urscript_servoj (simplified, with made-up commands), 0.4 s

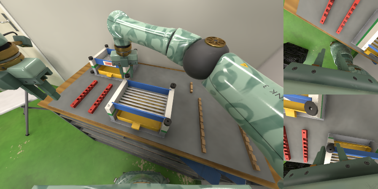R joints 108 -12 -90 44 133 -114 89, 574 75 144, -1 0 -100, 9 -100 0, 35. L joints 139 71 -105 129 153 -121 99, 375 301 220, 1 0 -100, -2 -100 0, 36. Torso joints 247. Base. Head 0 50. Camera 183 0 456, 64 0 -77, 0 -100 0
right: servoj([1.8786, -0.2068, -1.5740, 0.7762, 2.3196, -1.9920, 1.5548])
right: rq_move(174)
left: servoj([2.4279, 1.2375, -1.8366, 2.2533, 2.6742, -2.1131, 1.7225])
left: rq_move(172)
set_torso([0.247])
set_base([0.000, 0.000, 0.0000])
set_head([-0.0014, 0.8740])

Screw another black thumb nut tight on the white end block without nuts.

right: servoj([1.8263, -0.2131, -1.4515, 0.7740, 2.2362, -2.0810, 0.7342])
left: servoj([2.4303, 1.2372, -1.8364, 2.2532, 2.6771, -2.1149, 1.7241])
set_base([0.000, 0.000, 0.0003])
